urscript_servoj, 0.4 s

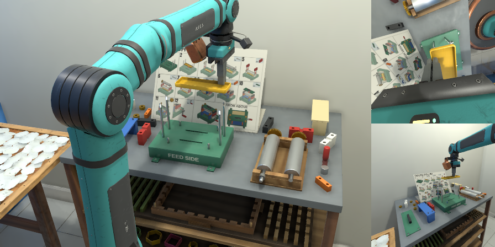R joints 31 -3 93 0 89 -95, 549 -291 249, 0 0 -100, -90 43 0, 2. Base. Camera -545 -185 737, 86 1 -50, -2 -100 -5
servoj([0.5374, -0.0475, 1.6298, -0.0032, 1.5563, -1.6613])
rq_move(251)
set_base([0.000, 0.000, 0.0000])

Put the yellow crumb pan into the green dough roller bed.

servoj([0.4790, -0.0713, 1.7251, 0.0055, 1.4866, -1.6994])
rq_move(255)
set_base([0.000, 0.000, 0.0001])
